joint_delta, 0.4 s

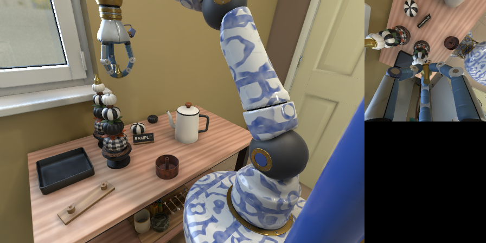R joints 8 32 46 60 -22 96 -148, 539 154 1116, 0 0 -100, -100 1 0, 17, tips 0 -14 145, 15 9 145, -16 9 145. Torso joints 467. Base. Camera -50 359 1258, 68 -56 -47, -62 -78 4

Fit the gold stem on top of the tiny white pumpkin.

R455525516498475485450485t500516492i477487485m524489485 B500500500
